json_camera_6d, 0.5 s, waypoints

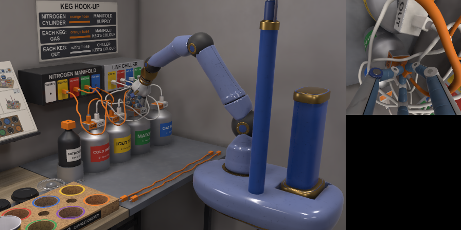R -182 -52 1968, -38 66 65, -50 -73 46, 8, tips 0 -8 143, 13 5 145, -13 5 145. Base. Camera 702, 2 -97 -26
{"arm": {"position": [-0.182, -0.052, 1.968], "rotation": [-0.777, 0.148, -0.612, -0.501, -0.735, 0.458], "gripper": 0.008, "thumb": [0.000, -0.008, 0.143], "index": [0.013, 0.005, 0.145], "middle": [-0.013, 0.005, 0.145]}, "base": [0.000, 0.000, 0.000]}

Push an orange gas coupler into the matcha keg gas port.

{"arm": {"position": [-0.183, -0.034, 1.975], "rotation": [-0.776, 0.148, -0.613, -0.516, -0.707, 0.483], "gripper": 0.025, "thumb": [0.000, 0.013, 0.129], "index": [-0.020, -0.012, 0.118], "middle": [0.021, -0.012, 0.117]}, "base": [0.000, 0.000, 0.000]}
